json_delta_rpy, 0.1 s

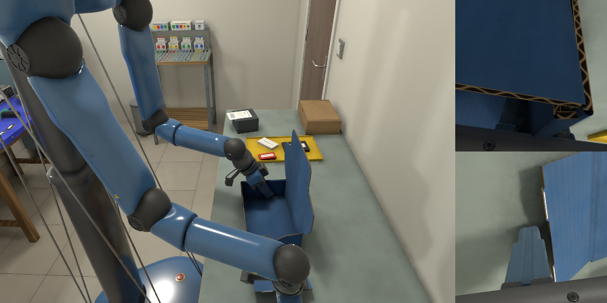R 521 -295 25, 3 25 -97, -12 96 25, 0. L 493 111 25, 52 7 -85, -12 99 0, 14. Base. Camera 440 -715 745, -9 83 -55, 100 8 -3

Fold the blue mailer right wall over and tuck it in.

{"right": {"position": {"x": -0.3, "y": 4.4, "z": 3.5}, "rotation": {"roll": 3.3, "pitch": -0.4, "yaw": 0.1}}, "left": {"grip": 0.12}}
